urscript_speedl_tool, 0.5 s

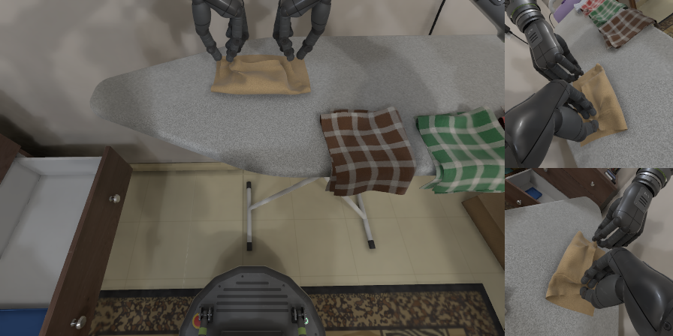R 82 270 397, 0 100 1, -100 0 9, 3, tips 15 37 124, 21 55 125, 4 56 125, -12 59 121, -28 59 109. L -53 268 391, 0 100 0, -99 0 -10, 7, tips 15 -35 124, 21 -56 126, 4 -58 125, -13 -57 122, -27 -59 109. Base. Head 0 49. Camera 1207, 0 88 47, 100 0 0

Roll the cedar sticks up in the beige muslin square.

speedl(in_tool([0.016, -0.014, 0.051, 0.00, 0.00, 0.00]), a=5) # right
rq_move(247) # right
set_thumb([0.000, 0.000, 0.000]) # right
set_index([-0.001, 0.002, 0.001]) # right
set_middle([0.000, 0.003, 0.000]) # right
set_ring([0.000, 0.000, 0.000]) # right
set_little([0.000, 0.000, 0.000]) # right
speedl(in_tool([0.010, 0.015, 0.056, 0.01, -0.01, 0.01]), a=5) # left
rq_move(248) # left
set_thumb([0.000, -0.003, -0.002]) # left
set_index([0.002, 0.000, 0.000]) # left
set_middle([0.000, 0.000, 0.000]) # left
set_ring([0.000, 0.000, 0.000]) # left
set_little([0.000, 0.000, 0.000]) # left
set_base([0.000, 0.000, 0.000])
set_head([0.00, 0.00])
